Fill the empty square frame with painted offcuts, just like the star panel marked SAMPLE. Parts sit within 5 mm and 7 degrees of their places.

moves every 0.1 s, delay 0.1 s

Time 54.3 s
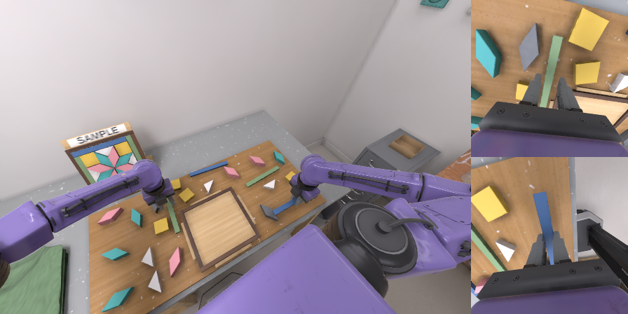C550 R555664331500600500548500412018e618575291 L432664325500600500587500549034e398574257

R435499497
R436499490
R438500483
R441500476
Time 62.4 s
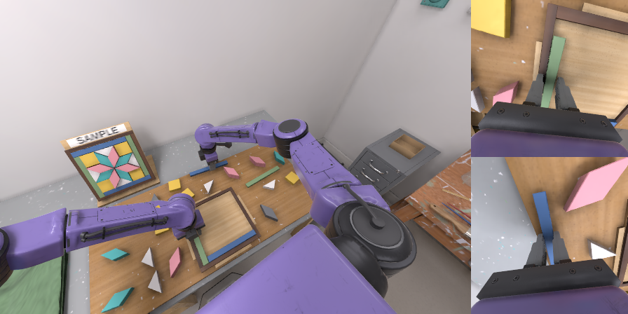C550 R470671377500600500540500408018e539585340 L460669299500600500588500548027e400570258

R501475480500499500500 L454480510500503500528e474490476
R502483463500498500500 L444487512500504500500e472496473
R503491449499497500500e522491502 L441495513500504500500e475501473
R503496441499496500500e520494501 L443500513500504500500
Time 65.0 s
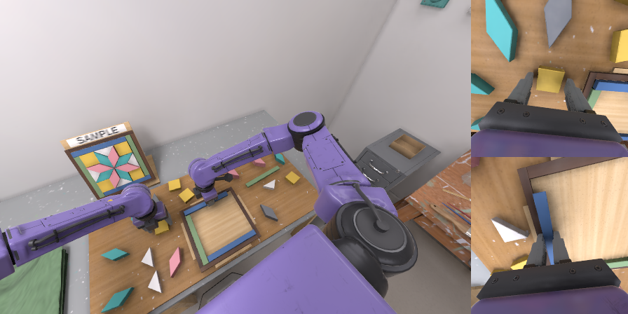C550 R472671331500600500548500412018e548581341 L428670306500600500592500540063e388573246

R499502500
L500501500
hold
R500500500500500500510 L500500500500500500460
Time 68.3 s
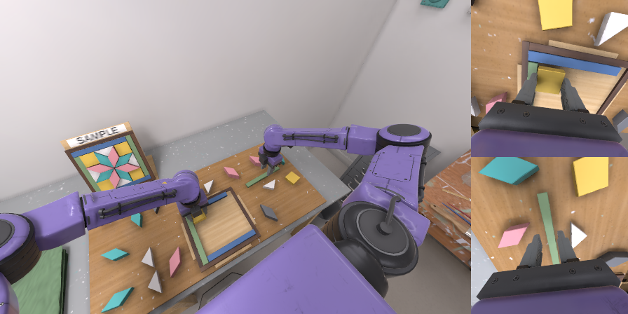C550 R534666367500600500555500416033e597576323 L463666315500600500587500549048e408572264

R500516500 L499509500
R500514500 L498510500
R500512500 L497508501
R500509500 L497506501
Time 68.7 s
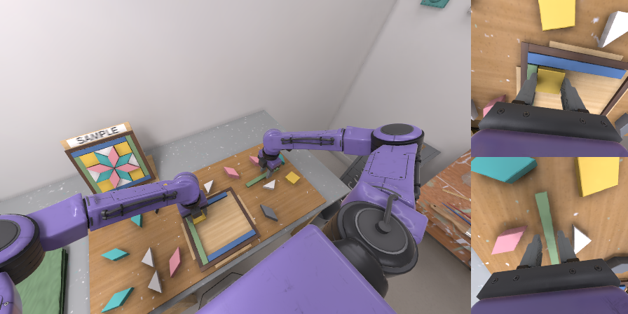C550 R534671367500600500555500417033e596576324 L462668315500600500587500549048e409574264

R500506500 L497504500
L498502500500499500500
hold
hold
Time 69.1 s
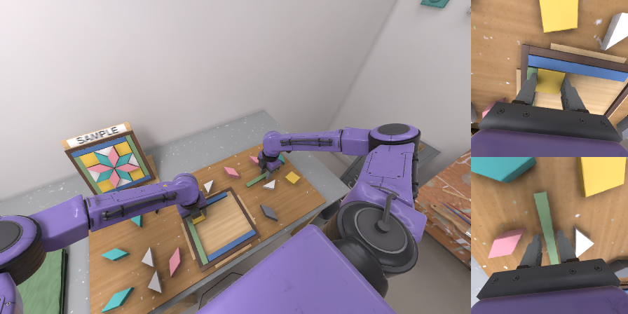C550 R534673367500600500555500416033e595577325 L462670316500600500587500549048e408575264

R500500500500500500467 L500500500500500500510
L500500500500500500509
hold
hold
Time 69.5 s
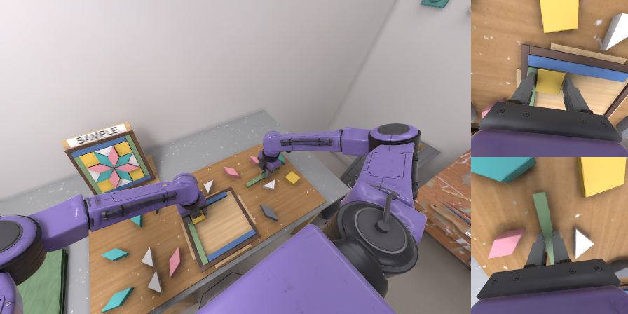C550 R535673367500600500555500416018e595577325 L462670316500600500587500549057e409575264

R499498499500499500500 L499499500
R497493496500496500500 L498494502500499500500
R494486493500493500500 L494488508500497500500
R489478487500487500500 L485483523500491500500e500496500
R485475482500482500500 L474483539500485500506e504500502
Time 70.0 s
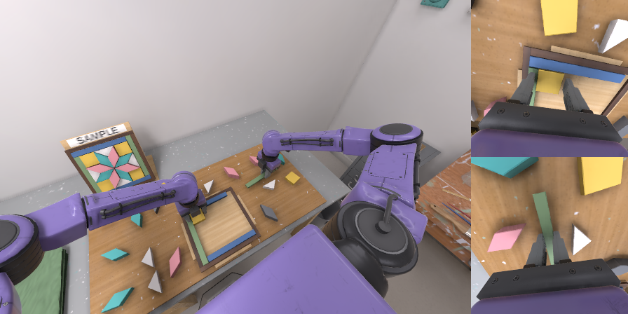C550 R533670366500600500559500419018e595577324 L460667317500600500586500551057e408574264

R482480479500478500500e502499498 L467489550500481500500e511508506
R481489478500476499500 L465497552500480500500e517514509
R481497478500476499500 L473501542500484500500
R481499478500476500500 L481502529500489500500
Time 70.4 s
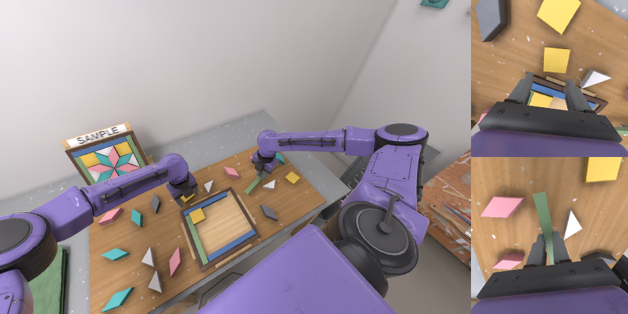C550 R528664359500600500578500437018e597575324 L450664333500600499573500568063e411575266

R481499478500476500500 L490501515501494500500
R481499477499476500500
R481499477499476500500
R480500477499476500500
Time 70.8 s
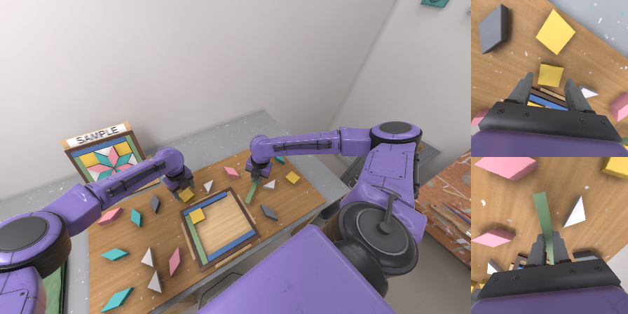C550 R521663351500600500592500462018e594576326 L446664339500600500568500573063e415578267

R481500477500476501500
R481500477500476501500
R481500477500476500500
R481500477500477500500
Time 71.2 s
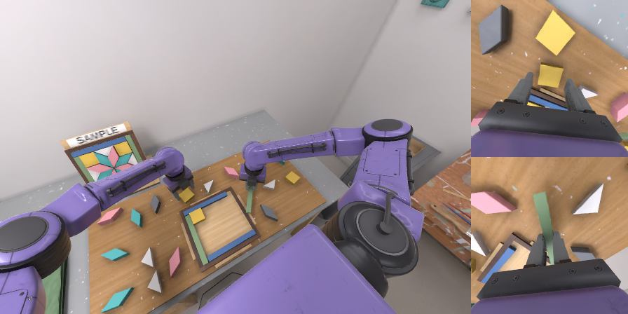C550 R515663343500600500599500489018e591576328 L446664339500600500568500573063e415578267

R481500478500477500500
R481500478500476500500e486506508
R481501478500476500500e484505509
R481503477500476500500e483506509
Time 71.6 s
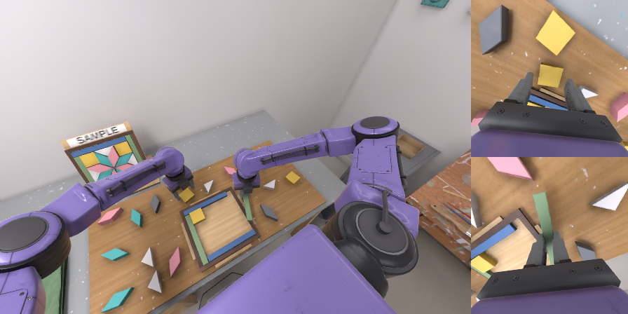C550 R508664336500600500598500517018e586577331 L446664339500600500568500573063e415578267

R481505478500478501500
R483507480500479501500
R487507485499484500500
R492506490500489500500
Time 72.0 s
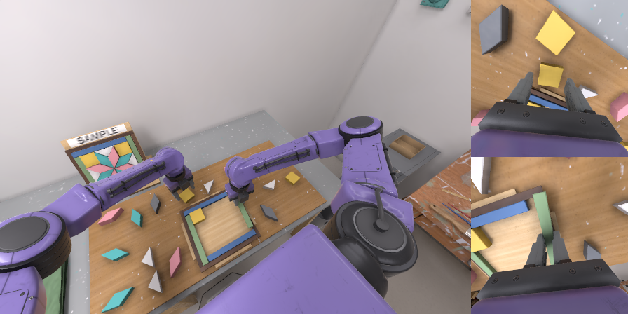C550 R502666328500600500590500543018e580579334 L446665339500600500568500573063e415578267

R496503495
hold
hold
hold
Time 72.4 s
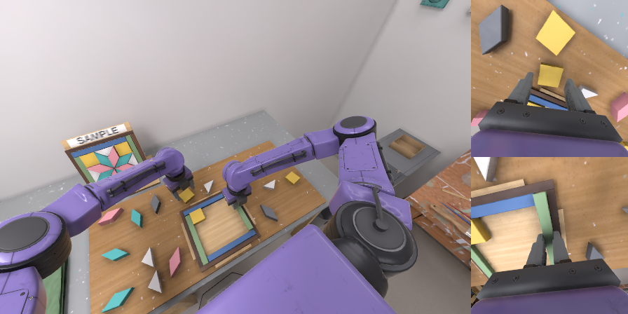C550 R501667327500600500587500549018e577580335 L446665339500600500568500573063e415578267

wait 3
R499501500 L501504500
R499503500 L501508500
R499506500 L501512500499501501500
R500509500 L500513500
R500510501 L501512500
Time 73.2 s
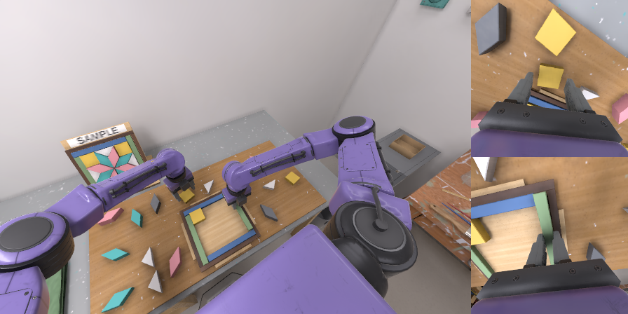C550 R500668327500600500588500548018e577580336 L446667339500600500568500573063e416579268

R501509501 L500510500
R501506501 L500507500
R500503501 L500505500
R500501501
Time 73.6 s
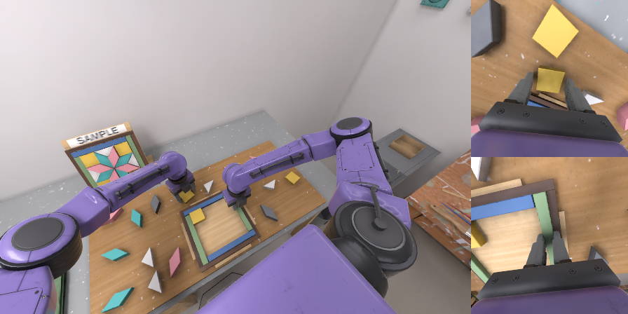C550 R501671327500600500587500548018e576581336 L446671339499600499569501573063e418582268

hold
R500500501500500500500
R500500500500500500510 L500500500501500500460
R500500500500500500509 L500500500501500500460
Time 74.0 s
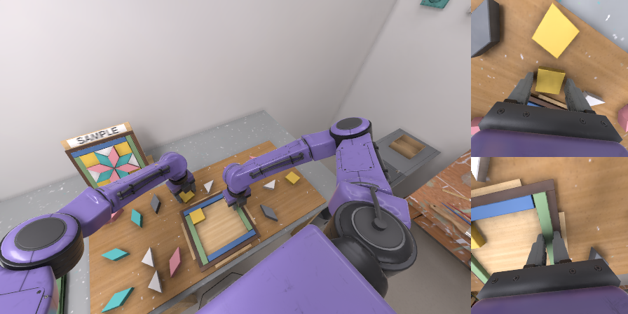C550 R500671327500600500587500549018e576581336 L446671339499600499569501573063e418582268

R500500500 L499500500500500500460
L499500500500500500490
R500496501500501500500 L501496498500500500490
R500489504500503500500 L503489496500500500490
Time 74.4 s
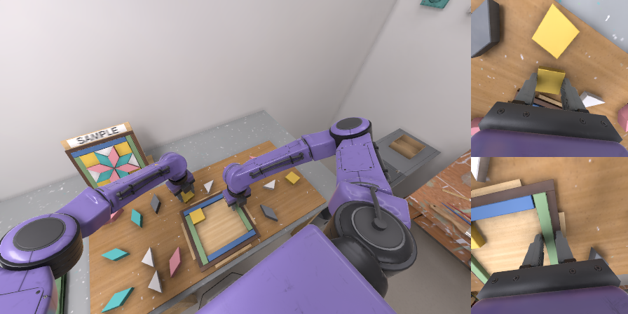C550 R501671327500600500587500549027e576581336 L446671339499600500569501573048e418582268

R501480513500508500500 L508482486500502500500e486486496
R502471526500515500500 L517476472500505500500
R502470538500521500500 L526477458500508499500
R502474546500524500500e507491498 L531484449499509499500e479474491
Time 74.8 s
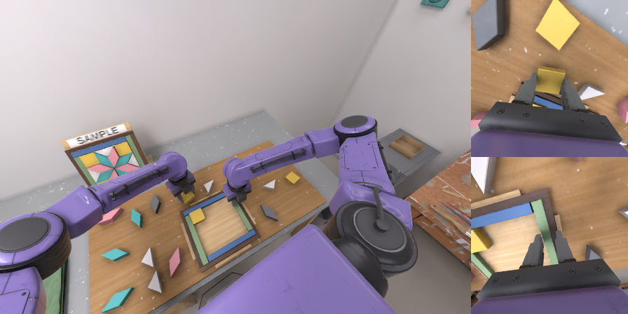C550 R501666331500600500591500541027e578578335 L449666335499600500570500571048e414577267

R503484549500524500500 L533492444499510500500e484481491
R503493548500524500500 L534498443499510500500
R503499541500522499500 L535500443499510500500
R502502529500519499500 L535502442499510500500e500488499
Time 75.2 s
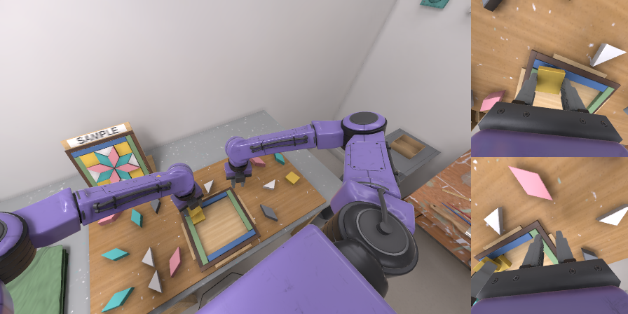C550 R501659347500600500599500514027e580576335 L460662318499600501578500563048e407570264

R501502518500513500500 L534504443499510500500e503492501
R501501508501507500500 L533506446499510500500e506496503
L527507455499508500500e507499504
L520507467499506500500
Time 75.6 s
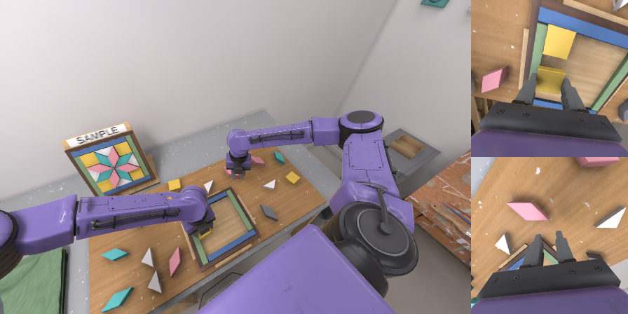C550 R502659355500600499600500496027e578575335 L472663299499600500584500554048e408566264

R500500500500500500500 L512505480
hold
hold
hold
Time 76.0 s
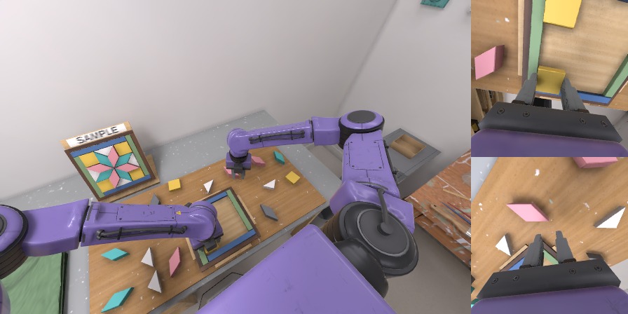C550 R502659355500600500600500496027e578575335 L477665290499600500587501549048e410566265

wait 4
L500501500
L500503500501500499500
L500507500
L499509499
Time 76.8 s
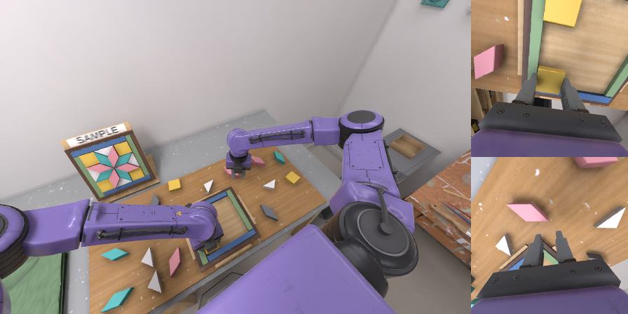C550 R502659355500600500600500496027e578575335 L477665290500600500587500549048e410566265

L499510498
L499508497
L499506497
L499504497500500500510
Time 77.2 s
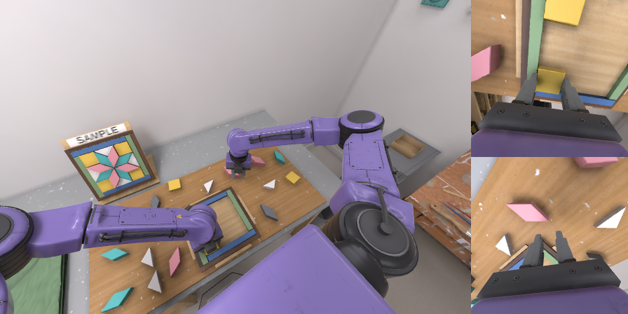C550 R502659355500600500600500496027e578575335 L477668289500600500587500549048e410568265

hold
hold
hold
R498500500500500500536 L500499499
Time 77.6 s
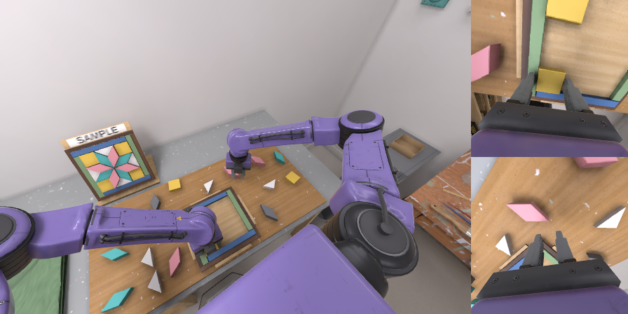C550 R502659355500600500600500496027e578575335 L477669289500600500587500549058e410568265

R490500499500499500500 L498493498
R480501499500497500500 L492487495e491492494
R463502498500494500500 L477481486e477485484
R449504497500492500500 L461481475500500500490e464481473
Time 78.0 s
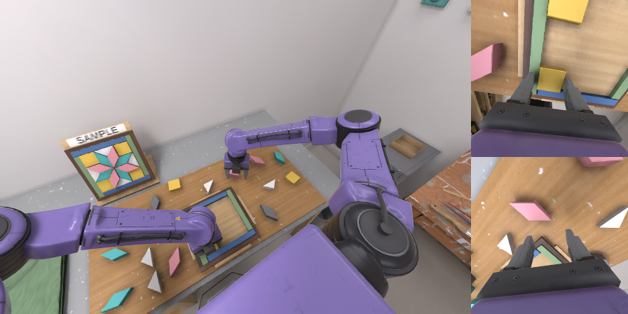C550 R499659355500600500600500497063e575575336 L476667288500600500587500549058e409567264

R439504496500491500500 L448486467e456481463
R436504496500490500500 L442493463e452486455
R435504496501490501500 L441498461e453490449
R435504496501490501500 L441501461e455492443
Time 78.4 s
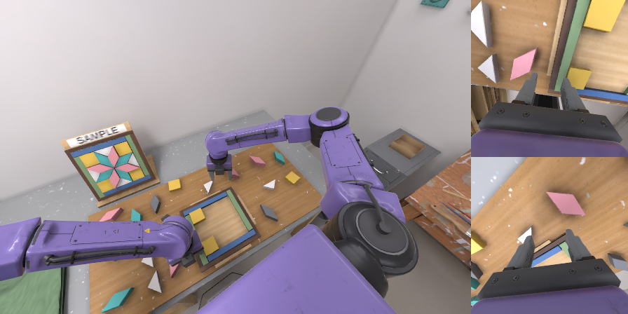C550 R479661354501600499600499508063e553578341 L458663277501600501587499549048e391560249

R436504496501490501500 L444503462e461495441
R436504496500490501500 L448505465e467498441
R435504496500490501500 L460505473e477501452
R436504496500490501500 L473505481e486502467
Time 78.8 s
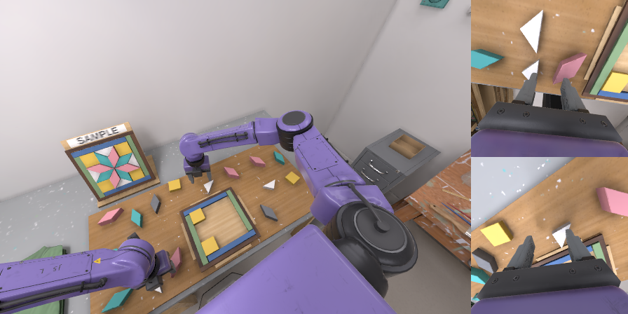C550 R459663353501600500598499519063e537580340 L442664266501600501587499549048e381559233

R438503497501490501500 L485503490e493501482
R445504498501491501500 Le498499494
R457503498501493501500
R471502499
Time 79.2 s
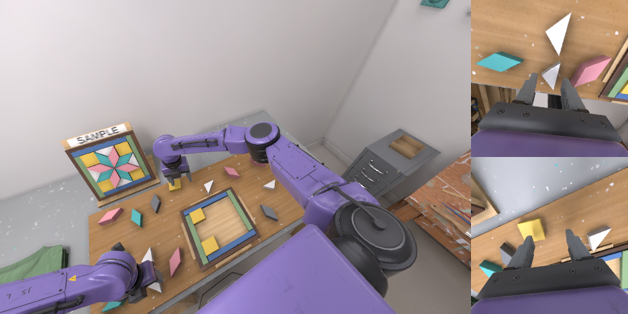C550 R438664352501600499595500530063e516585333 L435665261501600501587499549048e378560224

R484500500
hold
hold
R500500500
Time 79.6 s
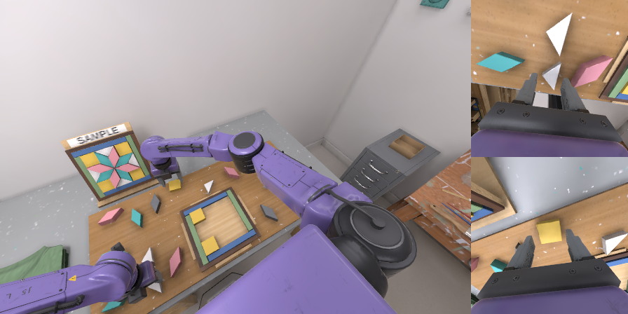C550 R431665351500600500594500533063e508587327 L435665261500600500587500549048e378559224

hold
hold
R501505500
R501511500
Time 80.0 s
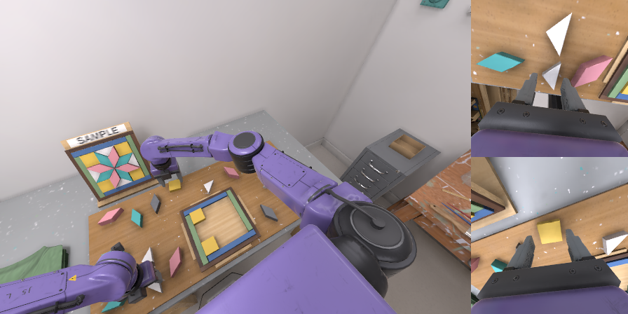C550 R431665351500600500594500533063e508586327 L434665261500600500587500549048e378559224

R501515500
R500516500
R500513500
R500509500
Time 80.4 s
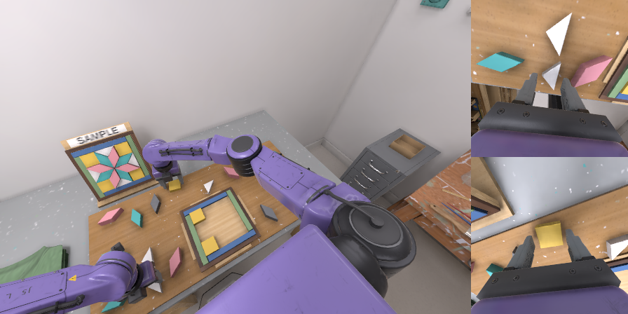C550 R431670351500600500594500533063e507589326 L434665261500600500587500549048e378559224

R501505500
hold
hold
R500500500500500500460
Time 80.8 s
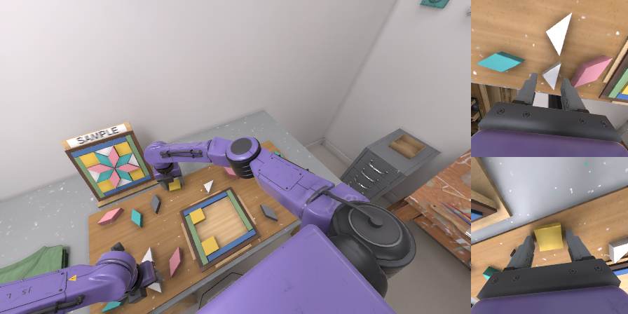C550 R431671351500600500594500533063e506590325 L434665261500600500587500549048e378559224

R500500500500500500460
R500500500500500500460
R500500500500500500490
R501499499500499500490
R508493497500499500490e514497511
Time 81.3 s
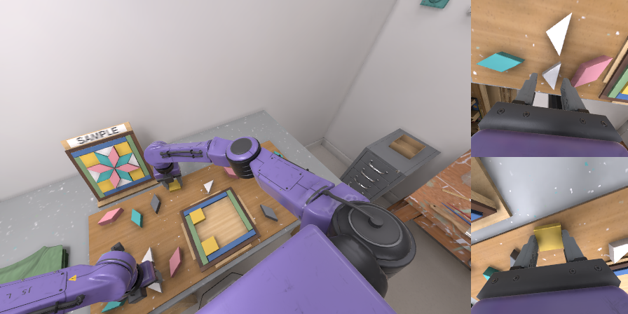C550 R431671352500600500594500533048e506590325 L434665261500600500587500549048e378559224

R519485493500498500500e529490522
R535478488500497500500e547483531
R549475482499496500500e559477533
R558480478499495500500e564481528
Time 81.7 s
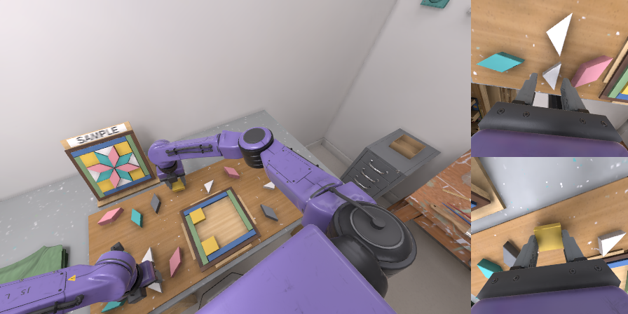C550 R438666349500600501593500536048e515587331 L435665261500600500587499549048e378559224

R562488476499495499500
R562495476499495499500
R562499476499495499500
R562501476499495499500e557495505
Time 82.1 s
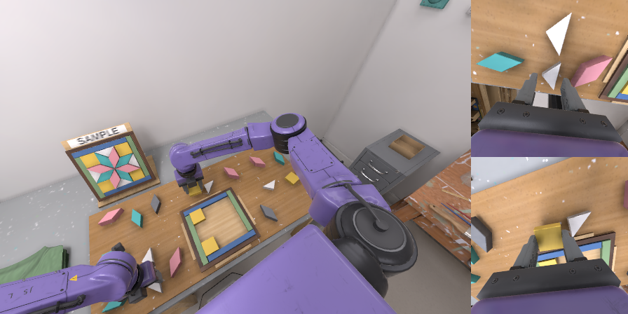C550 R458663341499600501591500541048e536581340 L434665261500600500587500549048e378560225

R562503476499495499500e556496501
R560506477499495499500e553500497
R554507479499495499500e549501494
R541507484
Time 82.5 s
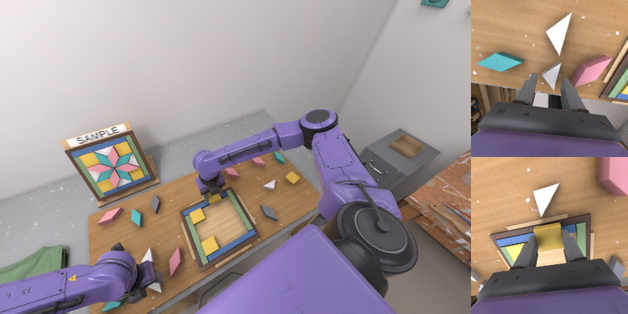C550 R479663334499600500589501546048e555579341 L434665261500600500587500549048e378559224

R528506489500498499500
R515504494500499499500
hold
hold
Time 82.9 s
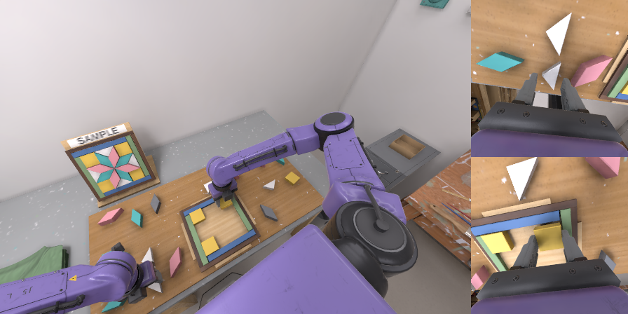C550 R488666330500600500587500549048e565580339 L434665261500600500587500549048e378560225

hold
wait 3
R500501500 L500504500500501500500
R500503500 L500509500
R501507500 L501512500499501500500
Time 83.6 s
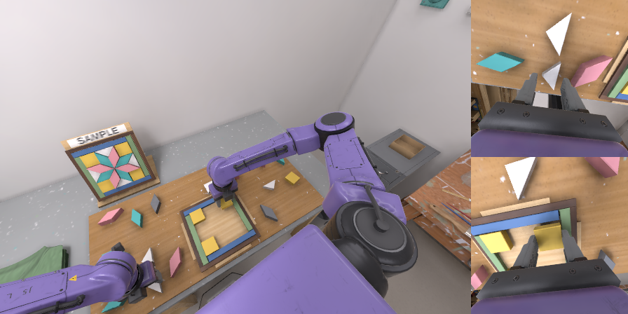C550 R488666330500600500587500549048e566580339 L434666261500600500587500549048e378560225

R501509500 L500513500e500512504
R501510502 L500512500e500509504
R501508503 L500510500e500510502
R501506503 L500507499e500505502
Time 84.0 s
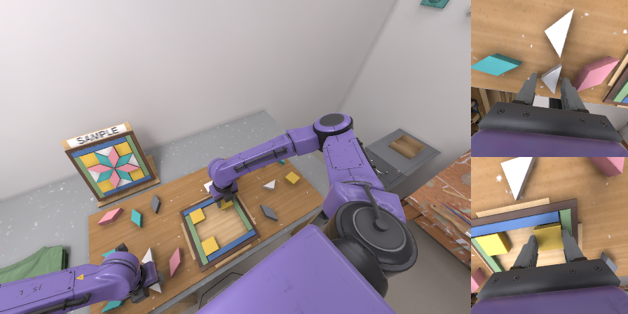C550 R489669330500600500587500549048e565581339 L434670261500600499588500548048e378563227

R501504503 L500504500
L500502500
hold
hold
